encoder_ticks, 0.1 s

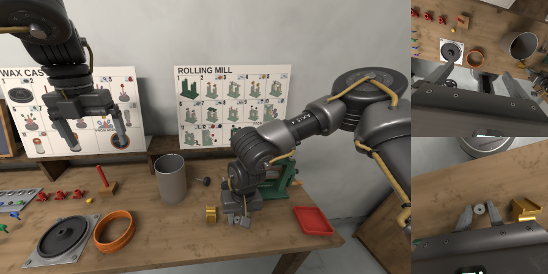R joints 114 18 -115 126 -63 8 15, 412 -138 14, 0 -1 -100, 0 100 -1, 34. L joints 148 21 -127 97 -75 51 154, 486 227 293, 0 0 -100, 0 -100 0, 110. Torso joints 599. Base. Camera 140 -9 498, 85 -8 -52, -10 -100 0
3341,2254,736,3487,1329,2143,2220,34,3736,2291,609,3150,1190,2631,3803,110,599,0,0,2048

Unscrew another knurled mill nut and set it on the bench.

3371,2261,754,3493,1321,2181,2236,34,3737,2292,609,3152,1190,2631,3805,110,599,0,0,2048
